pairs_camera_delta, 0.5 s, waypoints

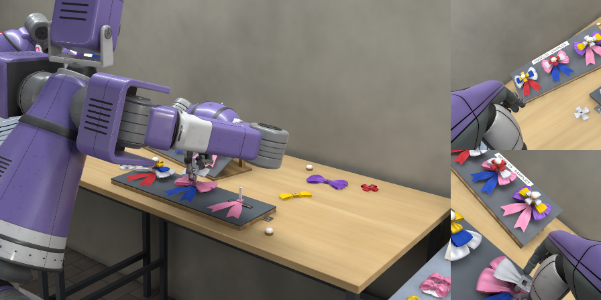R -83 64 1762, -3 95 32, 51 -26 82, 20, tips 15 23 124, 15 71 125, 7 44 74, -10 41 66. L -454 -181 1887, -3 95 32, -62 23 -75, 96, tips 15 12 123, 21 -106 124, 4 -106 125, -13 -107 122. Base. Camera 690, 3 -95 -32

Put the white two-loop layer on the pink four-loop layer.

R: position x=+1 y=-9 z=-2 rotation rx=-0.4 ry=+7.7 rz=+2.2 grip=+1 thumb thumb_x=+0 thumb_y=+0 thumb_z=+0 index index_x=+0 index_y=+0 index_z=+0 middle middle_x=+0 middle_y=+0 middle_z=+0 ring ring_x=+0 ring_y=+0 ring_z=+0 | L: position x=+0 y=+0 z=+0
